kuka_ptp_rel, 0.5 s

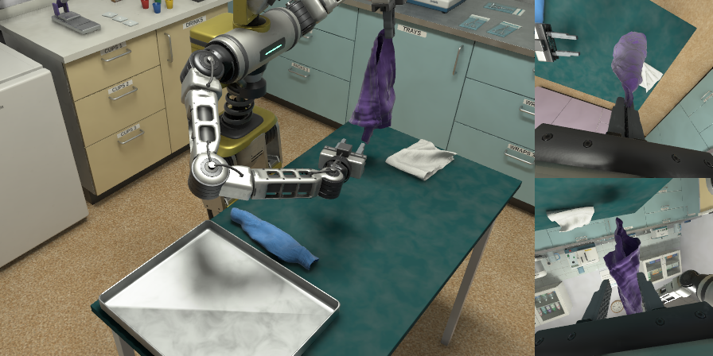R joints 57 46 -77 96 -25 53 -97, 391 -22 198, -21 97 -11, -98 -21 0, 41. L joints 135 41 -92 105 119 -103 -109, 374 160 451, 21 2 -98, -9 100 1, 2. Torso joints 480. Base. Camera 881 -1111 1003, -45 64 -62, 81 58 1

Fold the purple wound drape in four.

R: PTP_REL {A1 1.37, A2 -4.51, A3 -0.17, A4 -4.66, A5 -0.01, A6 4.05, A7 0.17}
R: GRIP(38.0)
L: PTP_REL {A1 -2.53, A2 2.22, A3 3.04, A4 0.40, A5 0.19, A6 0.80, A7 -17.95}
L: GRIP(3.0)
